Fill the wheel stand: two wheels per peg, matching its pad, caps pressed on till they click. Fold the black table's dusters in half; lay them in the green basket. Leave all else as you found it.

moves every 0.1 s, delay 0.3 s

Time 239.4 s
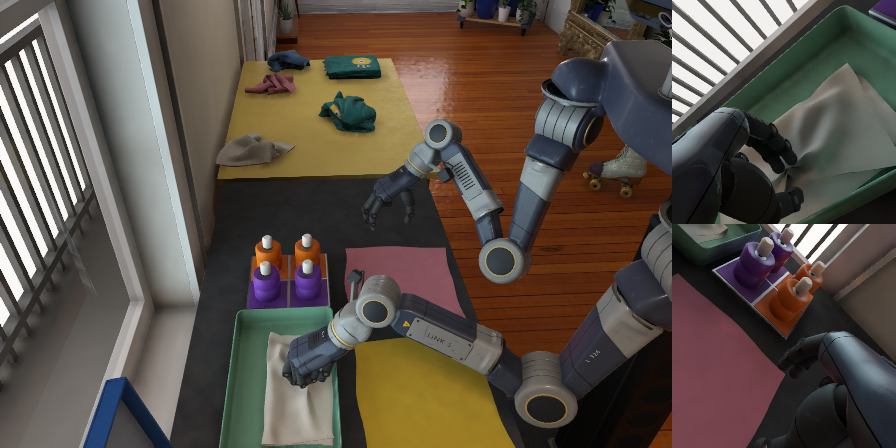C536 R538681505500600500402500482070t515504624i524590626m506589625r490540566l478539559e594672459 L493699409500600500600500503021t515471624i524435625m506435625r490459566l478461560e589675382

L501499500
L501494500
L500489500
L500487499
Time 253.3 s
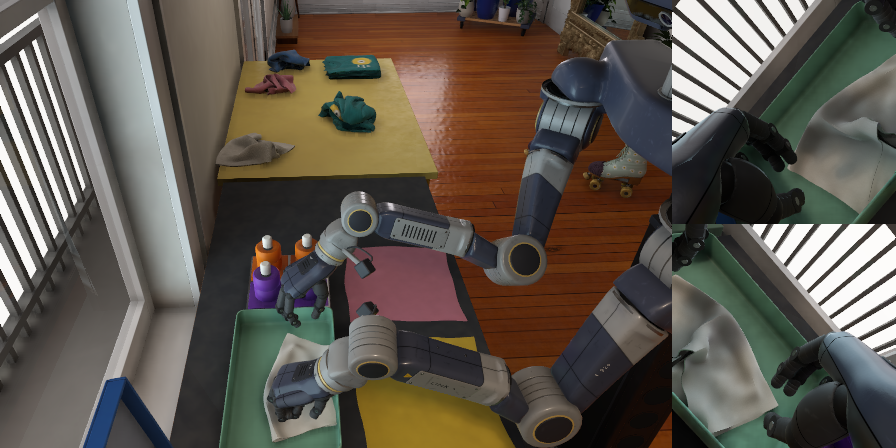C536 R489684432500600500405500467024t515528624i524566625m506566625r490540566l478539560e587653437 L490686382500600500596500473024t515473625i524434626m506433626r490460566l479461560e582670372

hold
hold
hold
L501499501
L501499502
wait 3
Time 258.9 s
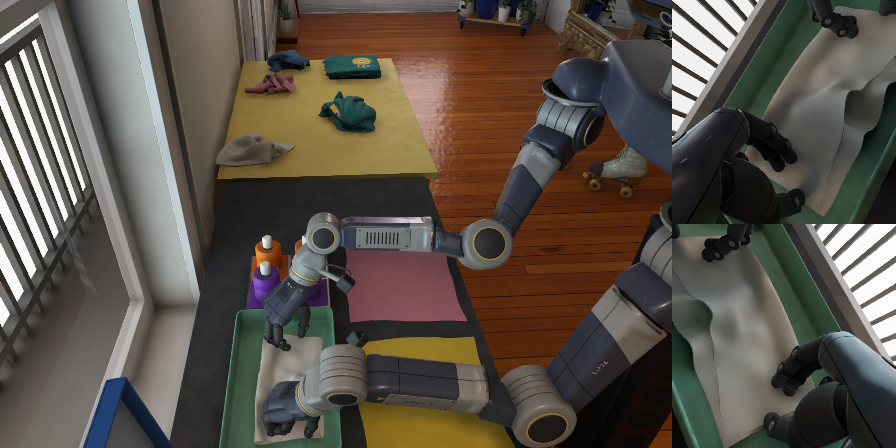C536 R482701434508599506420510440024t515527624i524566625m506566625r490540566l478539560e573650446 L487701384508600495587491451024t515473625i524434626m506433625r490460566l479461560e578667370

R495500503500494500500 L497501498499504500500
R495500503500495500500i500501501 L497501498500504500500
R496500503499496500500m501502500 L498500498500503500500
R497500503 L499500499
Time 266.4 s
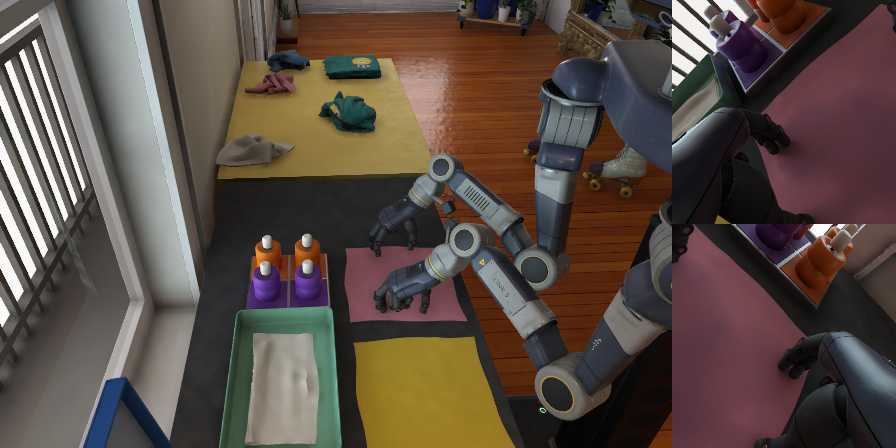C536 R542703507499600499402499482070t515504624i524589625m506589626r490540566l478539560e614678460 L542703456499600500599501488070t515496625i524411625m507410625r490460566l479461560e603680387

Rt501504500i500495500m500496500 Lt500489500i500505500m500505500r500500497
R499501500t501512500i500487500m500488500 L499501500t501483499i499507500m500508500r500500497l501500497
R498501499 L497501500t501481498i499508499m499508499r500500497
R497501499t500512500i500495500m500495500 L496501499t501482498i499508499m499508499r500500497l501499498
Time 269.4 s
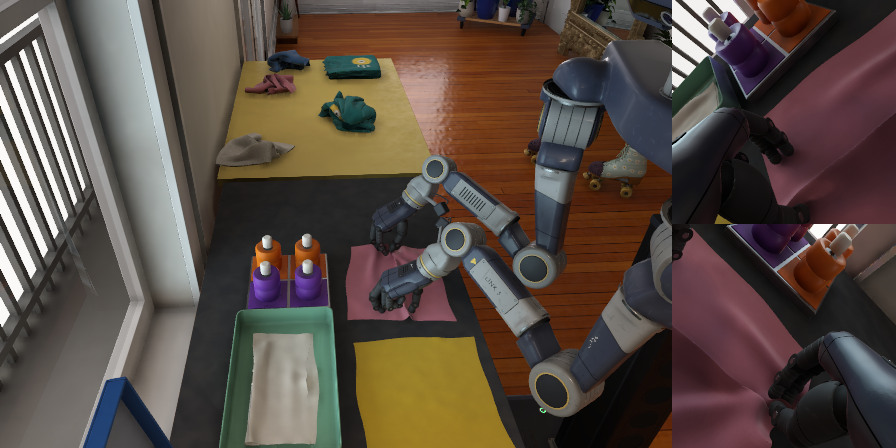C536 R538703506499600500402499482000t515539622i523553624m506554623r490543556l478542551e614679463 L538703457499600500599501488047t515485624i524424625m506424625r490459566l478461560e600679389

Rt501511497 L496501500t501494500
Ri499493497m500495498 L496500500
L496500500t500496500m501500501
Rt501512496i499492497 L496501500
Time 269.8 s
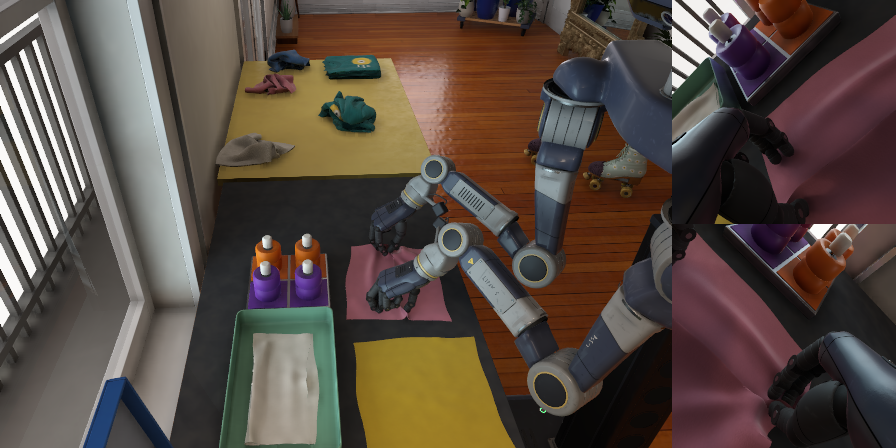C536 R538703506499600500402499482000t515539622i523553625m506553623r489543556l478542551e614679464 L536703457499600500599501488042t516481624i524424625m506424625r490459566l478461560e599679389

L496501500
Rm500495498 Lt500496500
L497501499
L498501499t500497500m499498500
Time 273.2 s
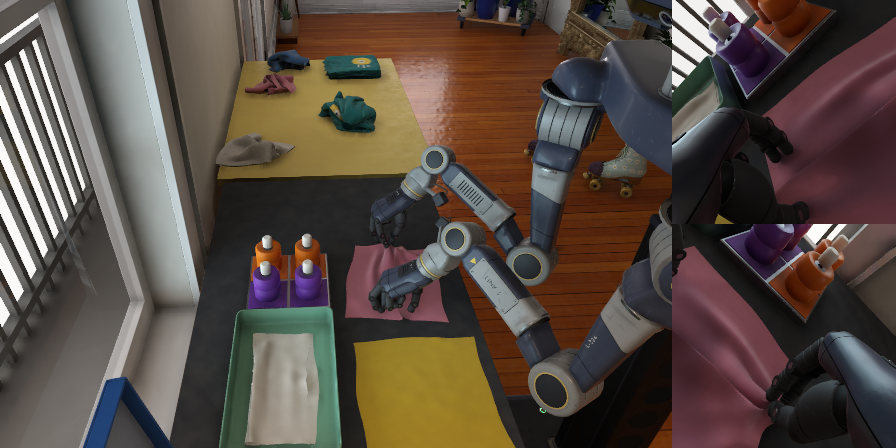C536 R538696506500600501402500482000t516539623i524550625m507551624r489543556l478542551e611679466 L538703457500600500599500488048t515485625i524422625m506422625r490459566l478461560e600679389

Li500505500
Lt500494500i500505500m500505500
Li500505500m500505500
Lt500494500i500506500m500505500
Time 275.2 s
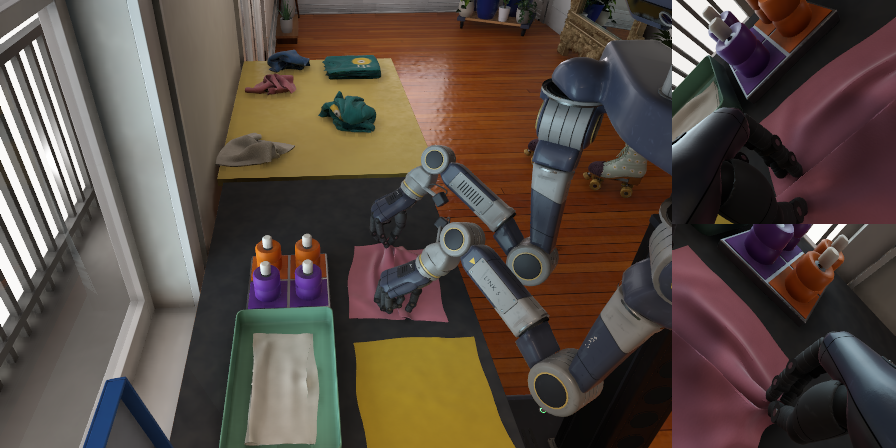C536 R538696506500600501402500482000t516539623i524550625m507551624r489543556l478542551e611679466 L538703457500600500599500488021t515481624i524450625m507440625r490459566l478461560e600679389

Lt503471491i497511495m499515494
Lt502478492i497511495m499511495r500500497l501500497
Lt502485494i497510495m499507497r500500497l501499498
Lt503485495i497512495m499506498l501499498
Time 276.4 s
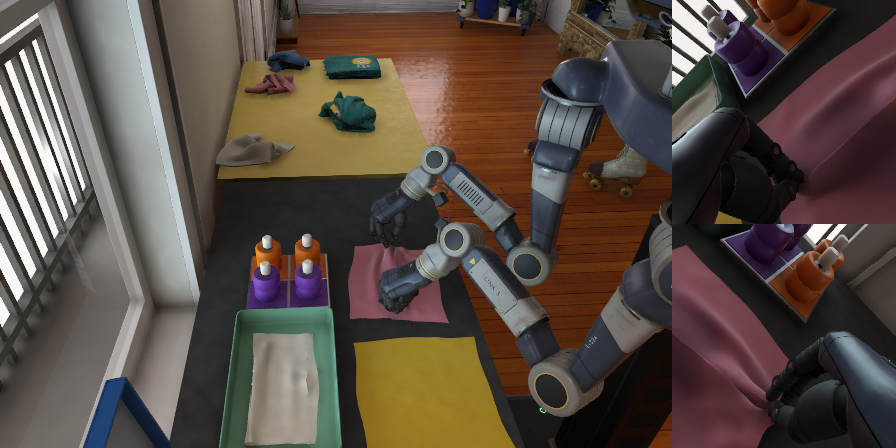C536 R538696506500600501402500482000t516539623i524550625m507551624r489543556l478542551e611679466 L538703457500600500599500488000t515461621i524457623m505456622r490459558l479459552e600679389

L501491500r499499499
L502491500500500501500m500508496
L502493500i496513494
L502496499i498510495m500506496
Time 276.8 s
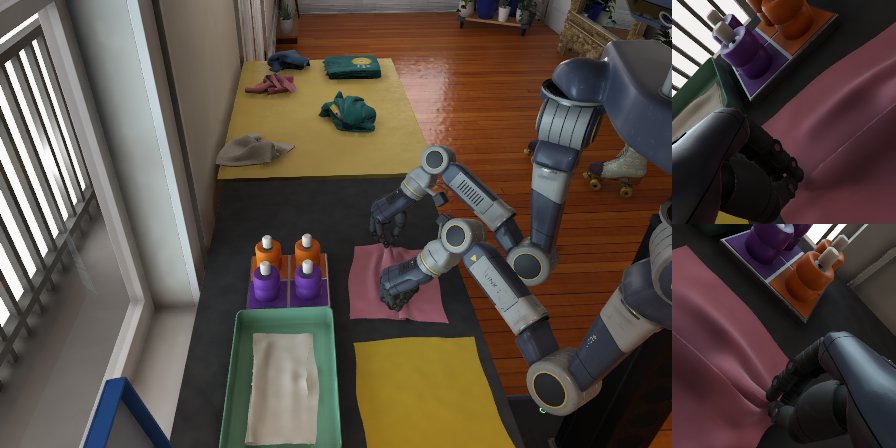C536 R538696506500600501402500482000t516539623i524550625m507551624r489543556l478542551e611679466 L538700457500600500599500488000t515459621i522454624m505457622r490458556l478458551e599679389

L501498499
Lm499506495
Lt503483493m499506496r500499499
Lt501488495i499507496m499503497l500499499
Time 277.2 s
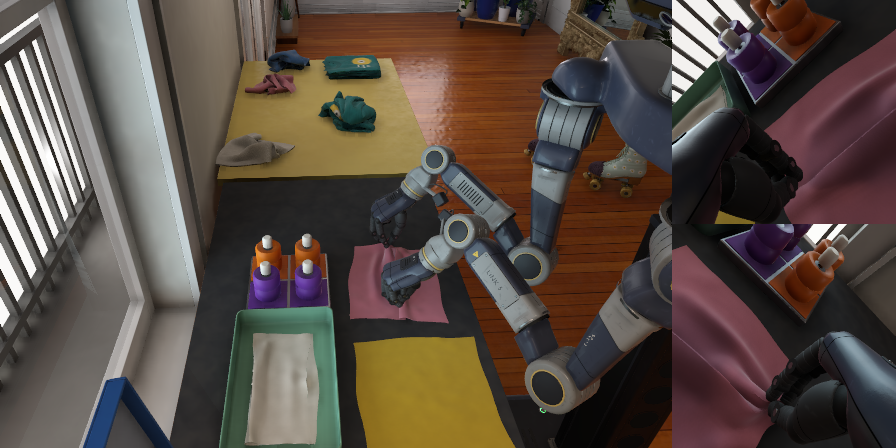C536 R538696506500600501402500482000t516539623i524550625m507551624r489543556l478542551e611679466 L539698457499600500599501488000t515459621i522453624m506456623r490457556l478458551e599679389

Lt500502500i503492502m500491502r500501502l500500501
L502499500500500501500t499525503i504470503m501469505r500502506l501502506
Lt499536503i503460502m500456504r500504507l501502506
L502500500500500501500t499534502i501472500m499465501r500501507
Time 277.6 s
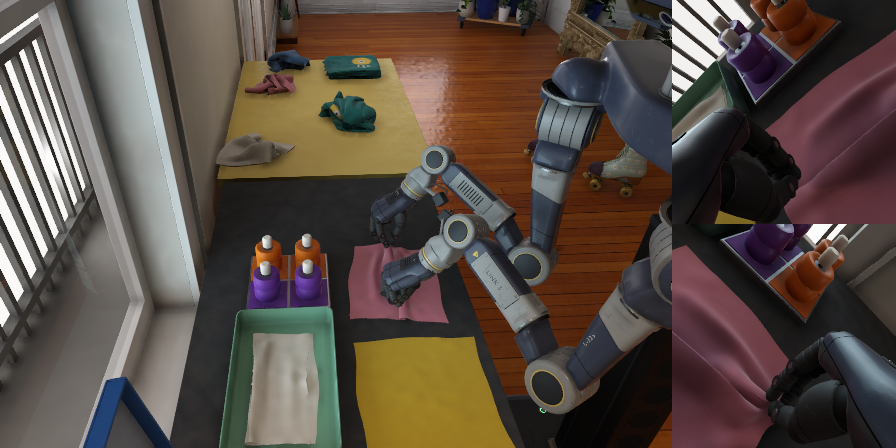C536 R538696506500600501402500482000t516539623i524550625m507551624r489543556l478542551e611679466 L539698457499600500599501488000t516458621i523450625m506454623r490457556l478458551e599679389

L502500499500500501500i499483498m499482498
L502500499500500501500t500507500r500499503l500500502
L502500499500500502500i499496499r500500502
L502499500i499500499
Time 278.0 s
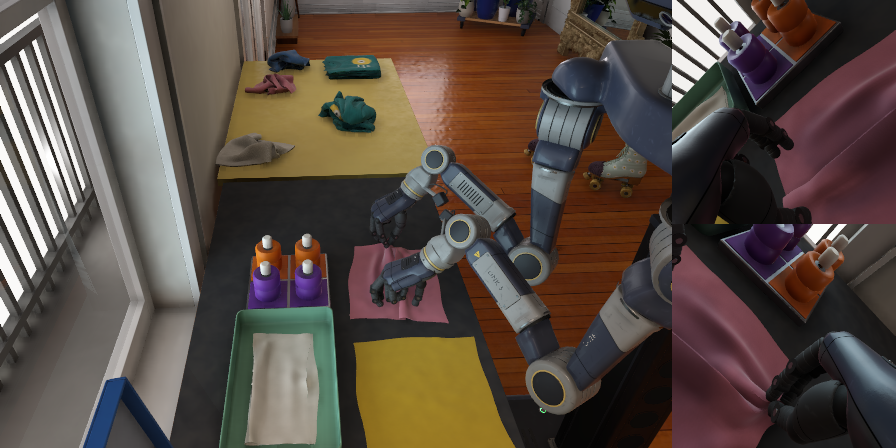C536 R538696506500600501402500482000t516539623i524550625m507551624r489543556l478542551e611679466 L539698457498600500599502488068t515495624i525414627m506411626r490460564l479460557e600679389

L502499500501500501500t500499500m500501500l500501501
L502499500
L502500499500500501500
L502500499l501500501
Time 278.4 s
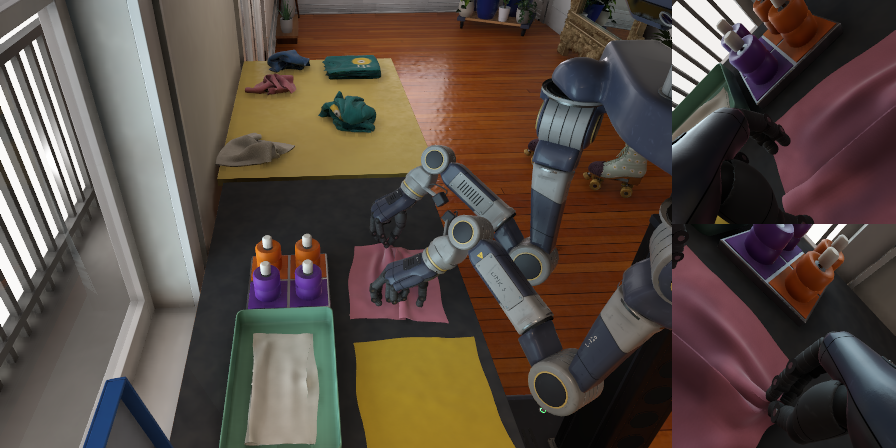C536 R538696506500600501402500482000t516539623i524550625m507551624r489543556l478542551e611679466 L540698457496600501599504488071t515497624i524411625m506410625r490460566l478460558e601679389

L502500500500500501500
L502499500500500502500
hold
L502500499500500501500
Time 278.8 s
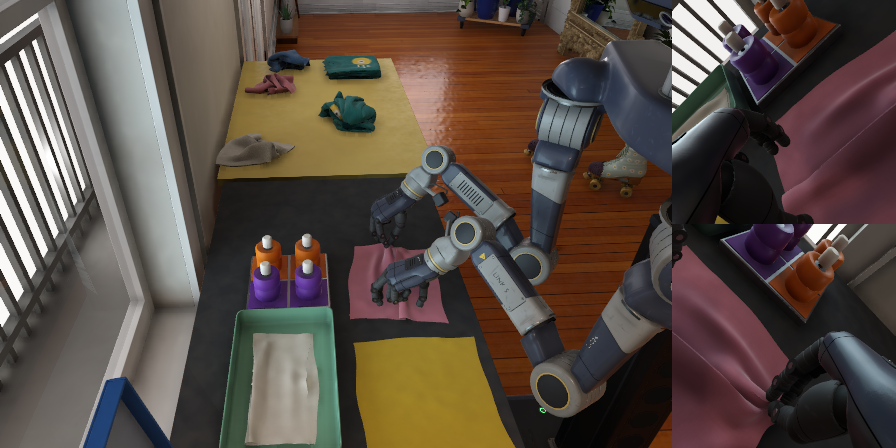C536 R538696506500600501402500482000t516539623i524550625m507551624r489543556l478542551e611679466 L540698457495600501599505488070t515496624i524411625m506411625r490460566l479461560e601680388

L502500499
L502500500501500501500
L502499500
L502499499500500501500
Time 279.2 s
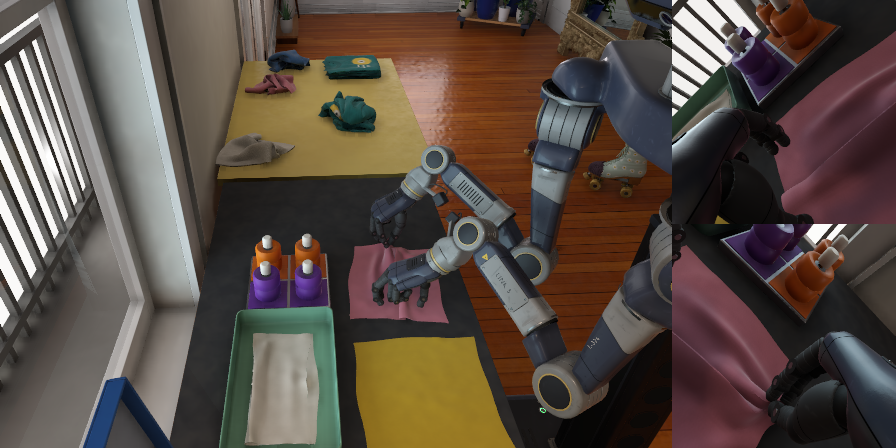C536 R538696506500600501402500482000t516539623i524550625m507551624r489543556l478542551e611679466 L540698457493600501599507488070t515496624i524411625m506411625r490460566l479461560e602680388

L502500499500500502500
L502500500
hold
hold
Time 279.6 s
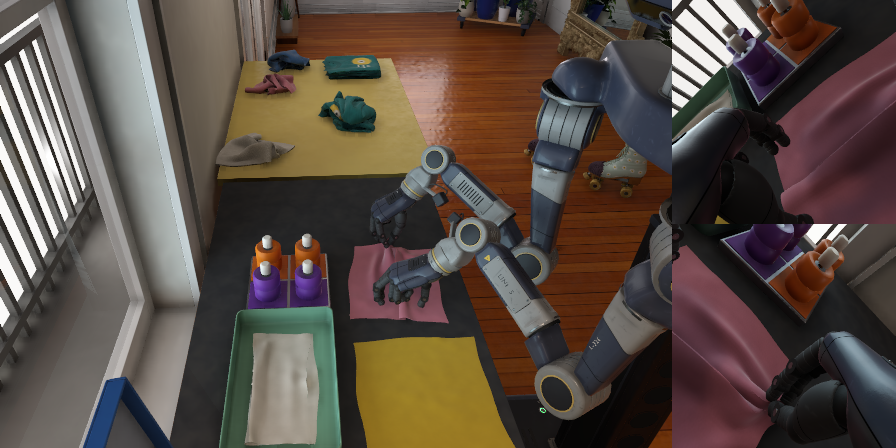C536 R538696506500600501402500482000t516539623i524550625m507551624r489543556l478542551e611679466 L541698457491600501599509488070t515496624i524411625m506411625r490460566l479461560e603680387

L501502499
L501504499
L501505500
L501504500
L501504500
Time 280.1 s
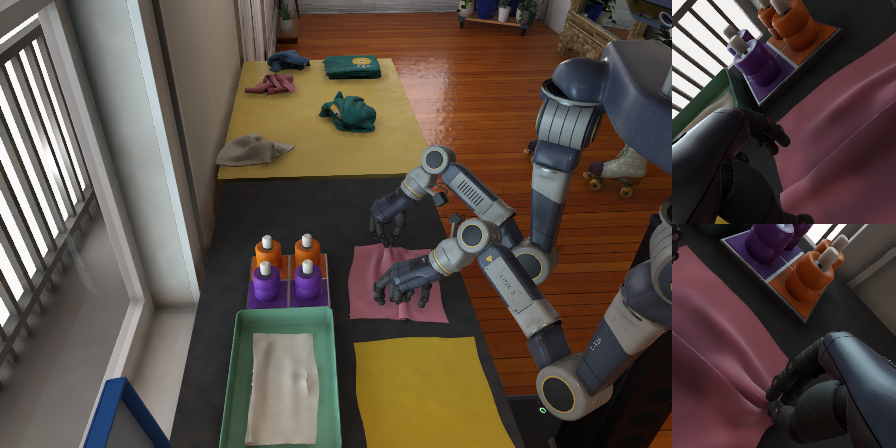C536 R538696506500600501402500482000t516539623i524550625m507551624r489543556l478542551e611679466 L541698457491600501599509488070t515496624i524411625m506411625r490460566l479461560e604680387

L501505499
L501505499
L500504499
hold
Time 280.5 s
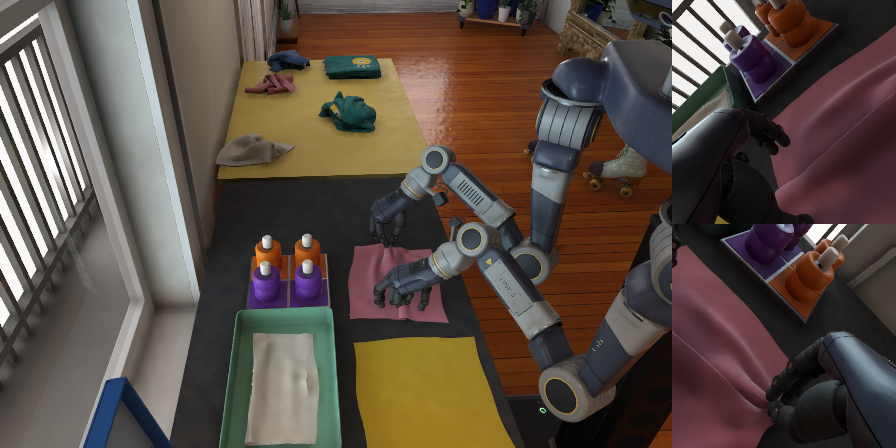C536 R538696506500600501402500482000t516539623i524550625m507551624r489543556l478542551e611679466 L541701457491600502599509488070t515496624i524411625m506411625r490460566l479461560e605681387

hold
L503501500
L505501500
L507501500
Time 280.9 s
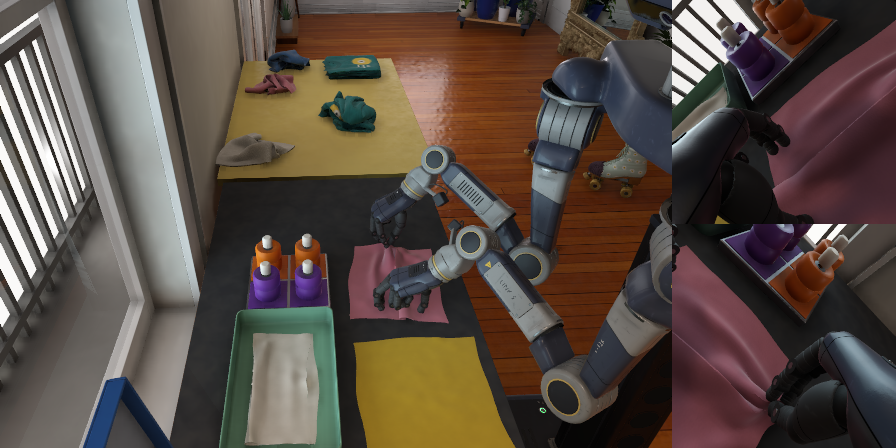C536 R538696506500600501402500482000t516539623i524550625m507551624r489543556l478542551e611679466 L541702457491600502599509488071t515496624i524411625m506411625r490460566l479461560e605681386

L507501500t501501500
L507501501t501503500
L508501501
L508500501t501505500
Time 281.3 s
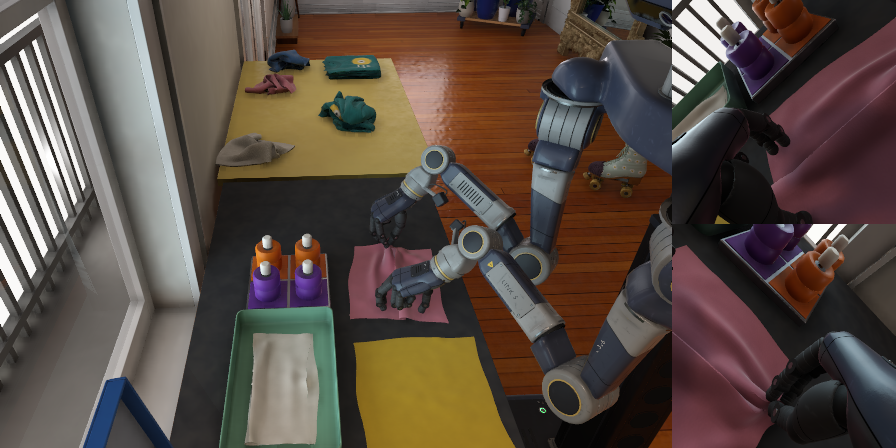C536 R538696506500600501402500482000t516539623i524550625m507551624r489543556l478542551e611679466 L543702457491600501599509488067t514492624i524411625m506411625r490460566l479461560e606681386

L507500501t501506500
L505501500t501506500
Lt502506500
hold
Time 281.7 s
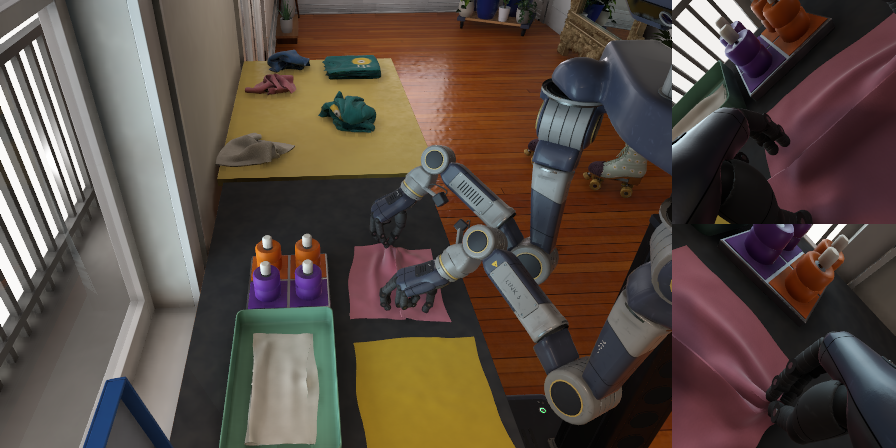C536 R538696506500600501402500482000t516539623i524550625m507551624r489543556l478542551e611679466 L545702457491600501599509488068t514494624i524411625m506411625r490460566l479461560e607681386

L502501500
Lt501506500
Lt501506500
hold
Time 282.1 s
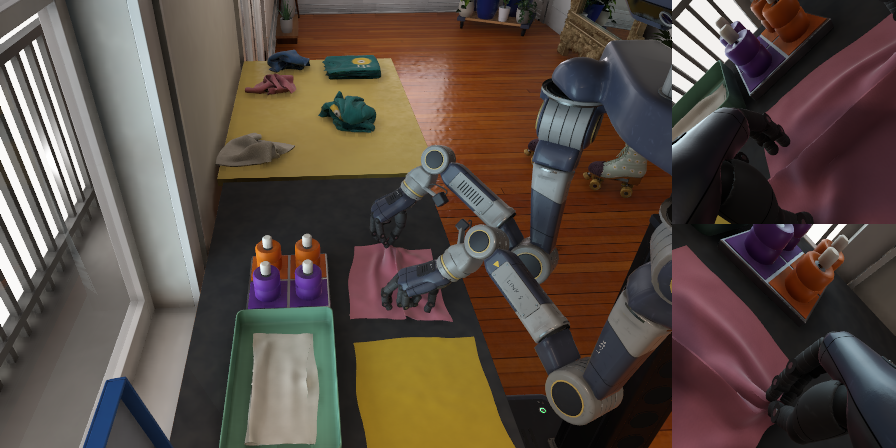C536 R538696506500600501402500482000t516539623i524550625m507551624r489543556l478542551e611679466 L545702457491600502599509488069t515495625i524411625m506411625r490460566l479461560e607681386

Lt500497500i500507500m500507500
L501500500500500499500t500492500i500513500m500512500
L501499499499500498500t500491499i500512500m500512500
L499499499500500498500t500491500i500512500m500512500
L499498500500500498500t500490500i500505500m500506500
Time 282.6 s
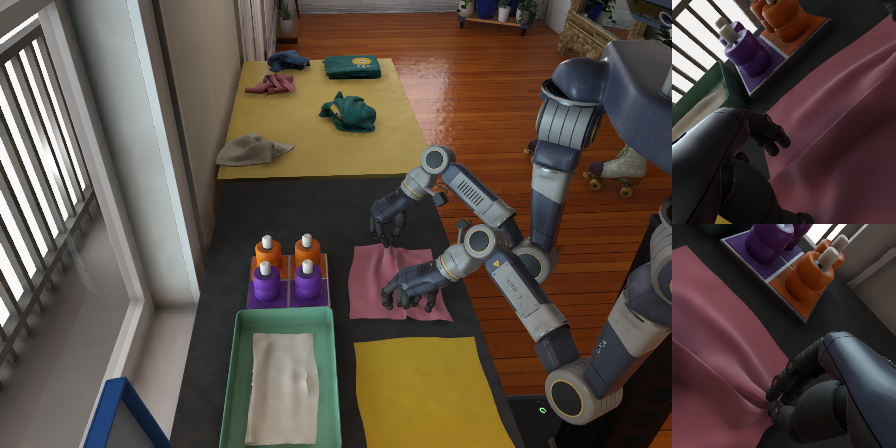C536 R538696506500600501402500482000t516539623i524550625m507551624r489543556l478542551e611679466 L546702457492600501599508488061t515493625i524417625m506417626r490460566l479461560e607681386

L499497500500500498500t500490500i500505500m500505500
L500498500500500498500t500496499m500503499r500500499
L499499499500500498500t500499500m501502500
Lt500496499i500502499m500503499
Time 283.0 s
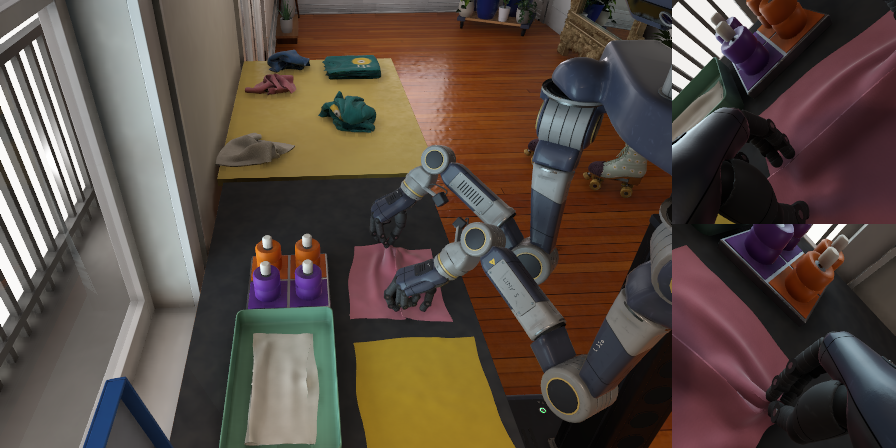C536 R538696506500600501402500482000t516539623i524550625m507551624r489543556l478542551e611679466 L545701457495600501599505488038t515481625i524428625m506428626r490460566l479461560e605681387

L500500499t501486497i499506498m500506498r500500498l500500498
L500501499t500499500i499500500m500501500r500500501l500501500
L500501500t500502501i500498501m500497501r500500501l500500501
L500501500l500500501
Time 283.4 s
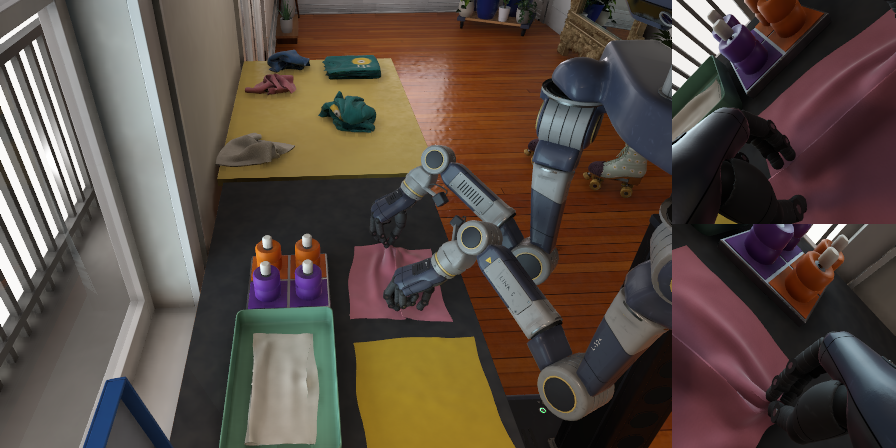C536 R538696506500600501402500482000t516539623i524550625m507551624r489543556l478542551e611679466 L545701457497600501599503488028t515474623i524432624m506432624r490460565l479461559e604680387

hold
hold
hold
Lt500494500i500505500m500505500
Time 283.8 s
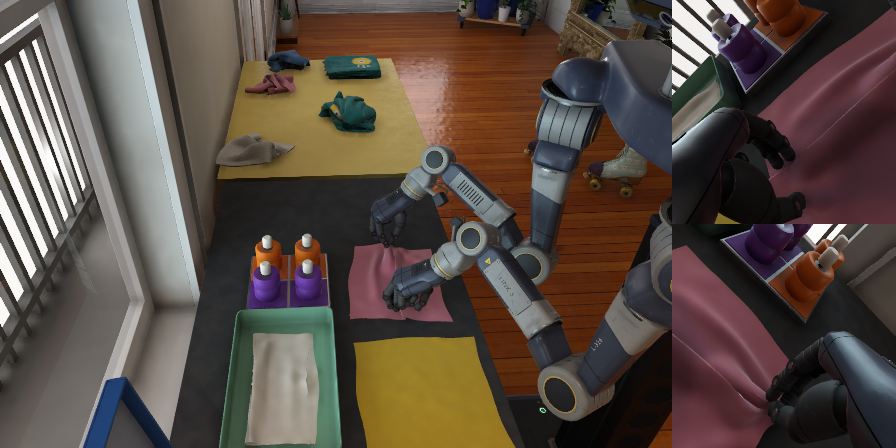C536 R538696506500600501402500482000t516539623i524550625m507551624r489543556l478542551e611679466 L544702457497600501599503488032t515476624i524430625m506429625r490460566l479461560e604680387

hold
Lt500494500i500505500m500505500
Lt500495500i500505500m500505500
Lt500496500i500505500m500505500
Lt500496500i500505500m500505500
Lt500495500i500505500m500505500
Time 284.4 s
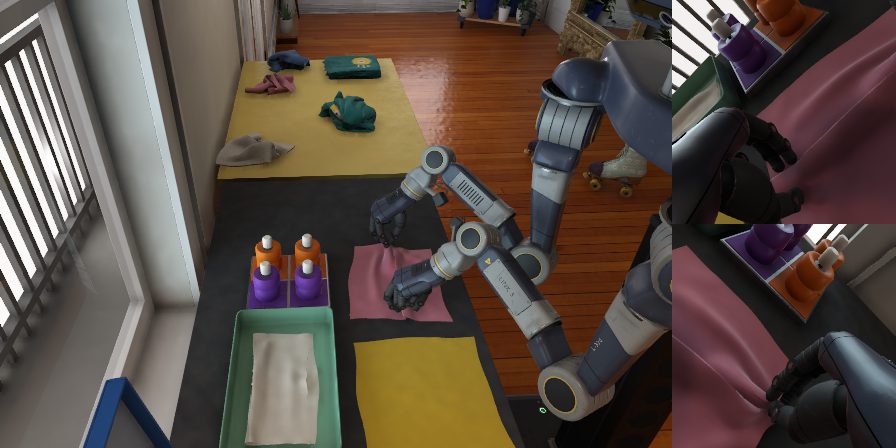C536 R538696506500600501402500482000t516539623i524550625m507551624r489543556l478542551e611679466 L544702457497600501599503488021t515470624i524435625m506435625r490460566l479461560e604680387

Lt500495500i500505500m500505500
Lt500495500i500506500m500505500
Lt500494500i500506500m500506500
Lt500494500i500506500m500506500
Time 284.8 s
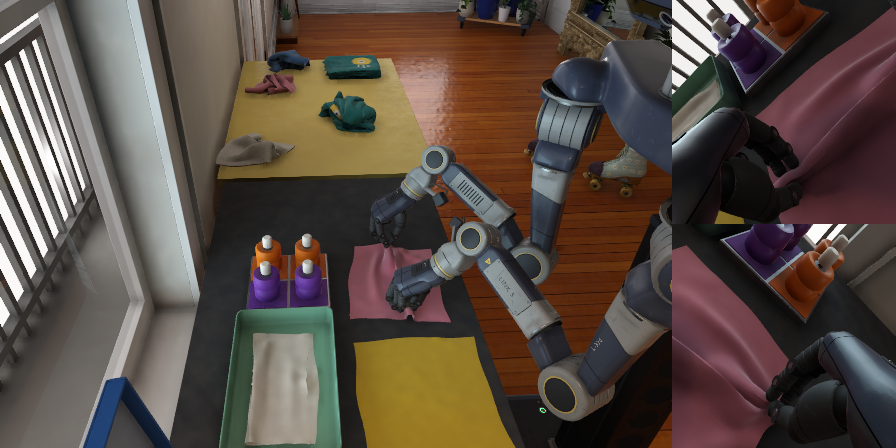C536 R538696506500600501402500482000t516539623i524550625m507551624r489543556l478542551e611679466 L544702457497600501599503488010t515466625i524441626m506441626r490460566l479461560e604680387

Lt500494499i500506499m500506499
Lt500492499i500507498m500506499
Lt500494499i499505499m500503499
Lt501488496i498507498m500506497r500500499l500500499
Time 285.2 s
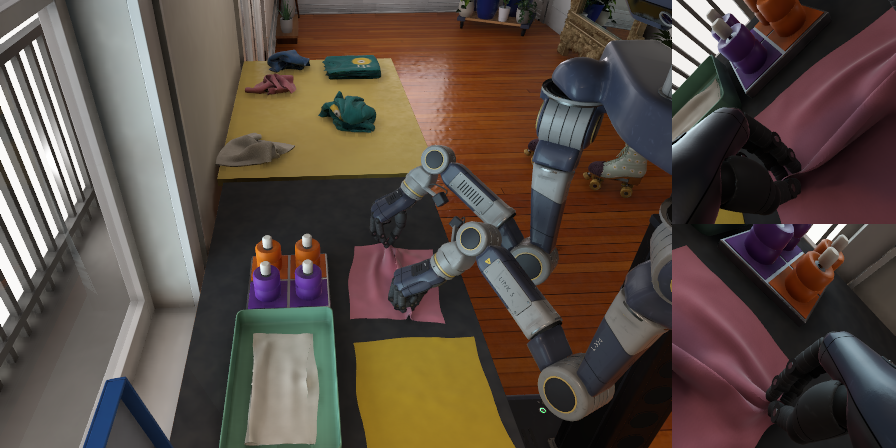C536 R538696506500600501402500482000t516539623i524550625m507551624r489543556l478542551e611679466 L544702457497600501599503488000t515462625i524446626m506447626r490460566l479461560e604680387

Lt502479492i496511496m499510494r500500497l501500497
Lt502474489i496513495m498513493
Lm498513493r500500497l501499497
L502501499r500500497l501500497
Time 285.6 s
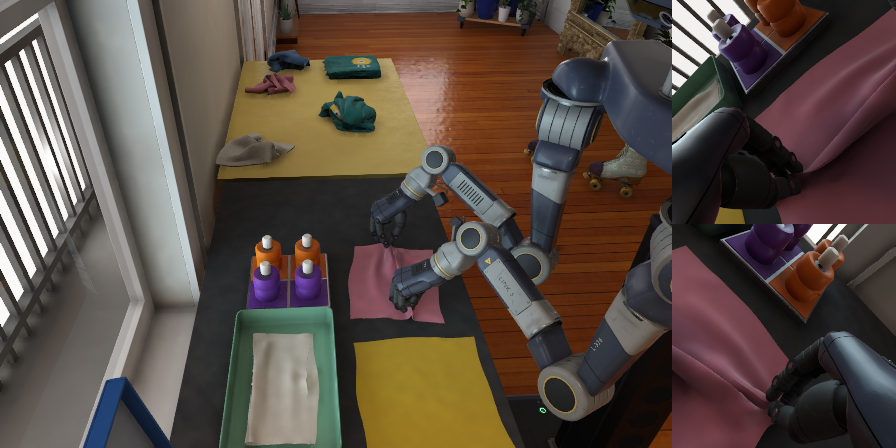C536 R538696506500600501402500482000t516539623i524550625m507551624r489543556l478542551e611679466 L544702457497600501599503488000t515461626i525449626m507447627r490460566l478461559e604680387

Lm502509495l500500498
L501502499r500500497l500500498
L501502500r500500497l500500498
Ll500499498
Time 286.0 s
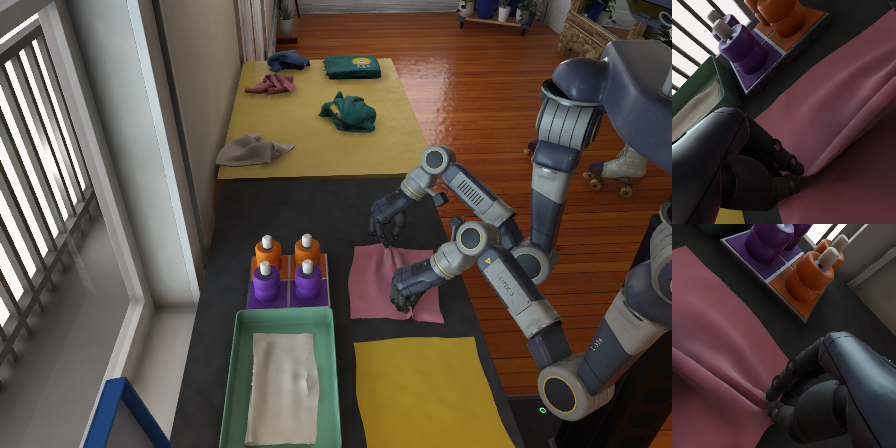C536 R538696506500600501402500482000t516539623i524550625m507551624r489543556l478542551e611679466 L544702457497600501599503488000t515460625i526450626m503452625r490460562l479460555e604680387

Lr500499497l500499498
L501502499
L501503499l500499499
Lr500499499l500499499
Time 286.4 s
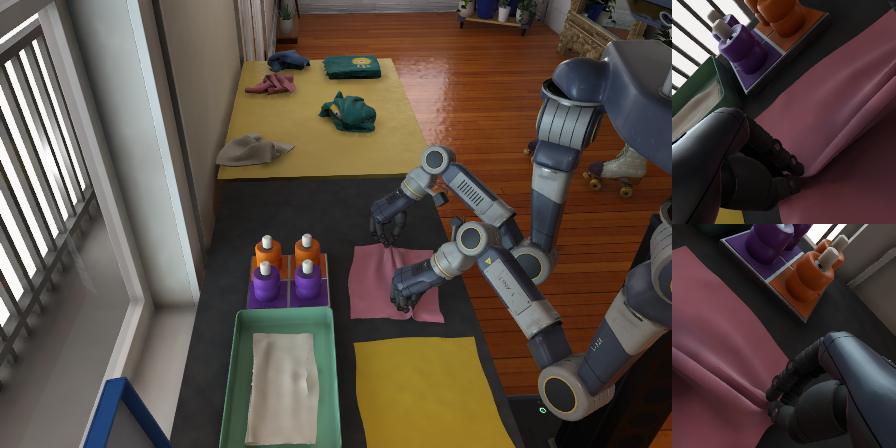C536 R538696506500600501402500482000t516539623i524550625m507551624r489543556l478542551e611679466 L544702457497600501599503488000t515460625i526450626m504451625r490460559l479460553e604680387

hold
Lr499498499
hold
hold
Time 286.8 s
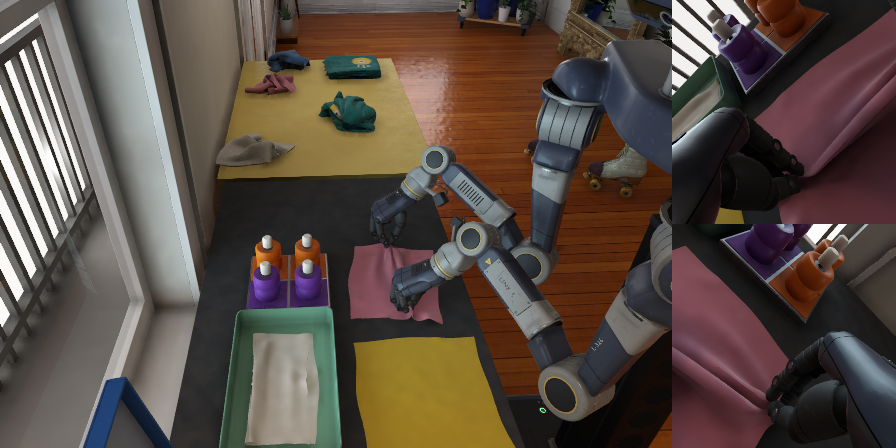C536 R538696506500600501402500482000t516539623i524550625m507551624r489543556l478542551e611679466 L544702457497600501599503488000t515460625i526450626m504451625r490457556l478458551e604680387

Lt502479492i496507497m501506496
L501501499t500501499i499490502m502488501r500501502l501501503
L501500499t500526500i500469502m502470502r500502505l501502507
L501499499t500533500i501464501m502467501r500502509l500502505
Lt500533499i499471498m501476500
L501497500t500517499i498485497m501485499l500500502
L501496500t500506499m500492499r500500502
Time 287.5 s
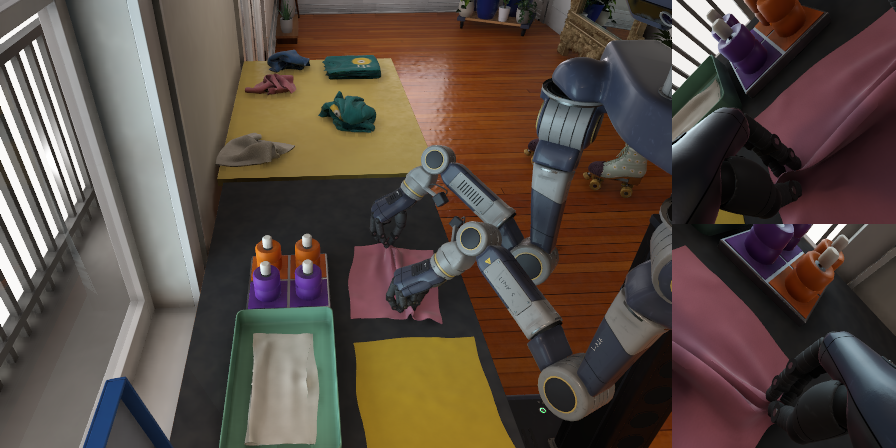C536 R538696506500600501402500482000t516539623i524550625m507551624r489543556l478542551e611680466 L544702457497600501599503488039t515479626i525426628m506426627r490459561l479460557e604680387

L501496500
Ll501500501
L500497499
L500497499l501500501
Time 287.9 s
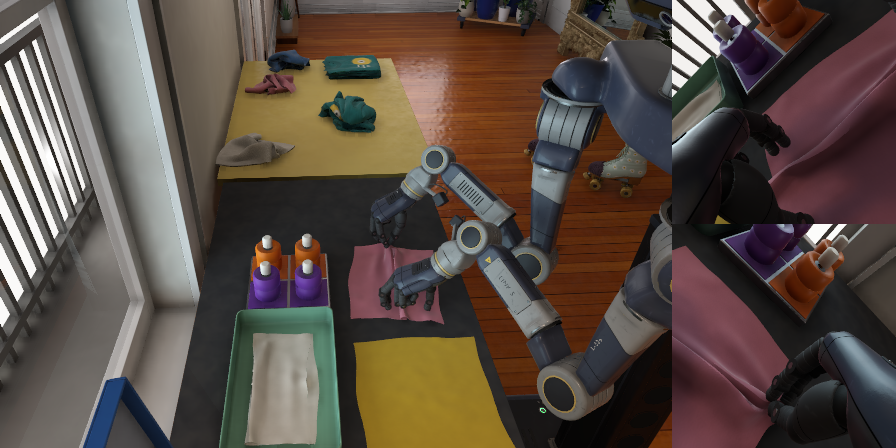C536 R538696506500600501402500482000t516539623i524550625m507551624r489543556l478542551e611679466 L544701457497600501599503488070t515495625i524411626m506411625r490460566l478461558e604680388

L501497500
L501498500500500501500
L501498499500500502500
L501497498500500502500
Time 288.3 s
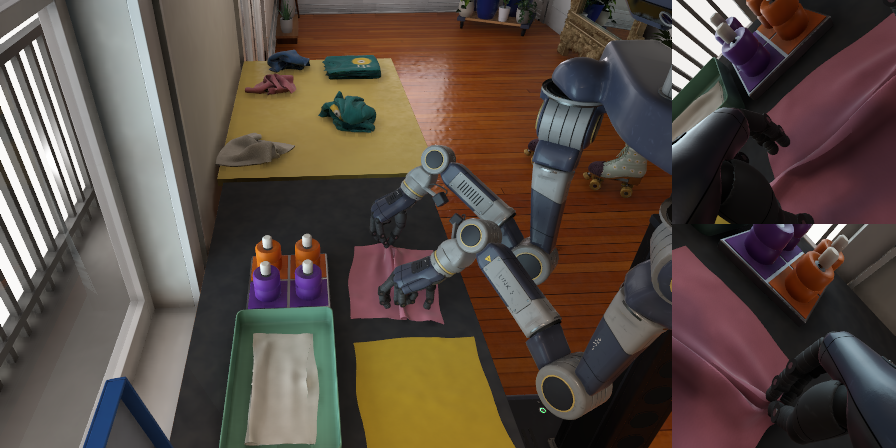C536 R538696506500600501402500482000t516539623i524550625m507551624r489543556l478542551e611679466 L544700457497600501599503488070t515496625i524411625m506411625r490460566l479461559e603680388

L501497498500500503500
L501498499500500503500
L501498499500500503500
L501498499501500504500
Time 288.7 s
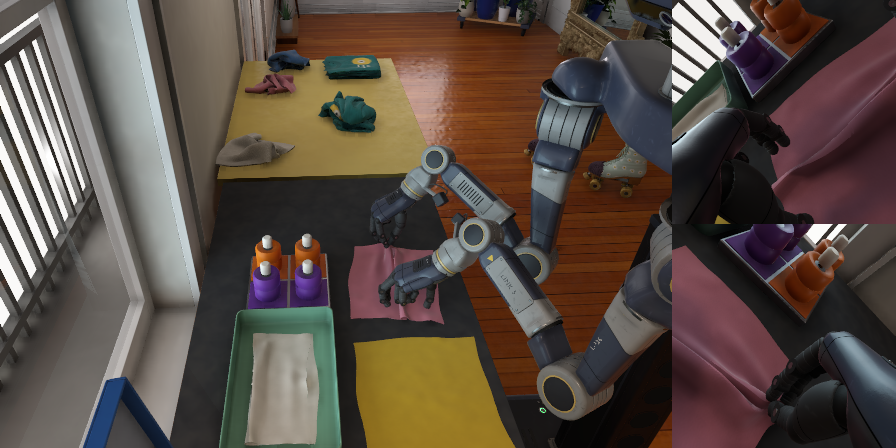C536 R538696506500600501402500482000t516539623i524550625m507551624r489543556l478542551e611679466 L544699457494600501599506488070t515496625i524411625m506411625r490460566l479461559e604680387

L500498499501500504500
L501498498500500503500
L501498498500500503500
hold
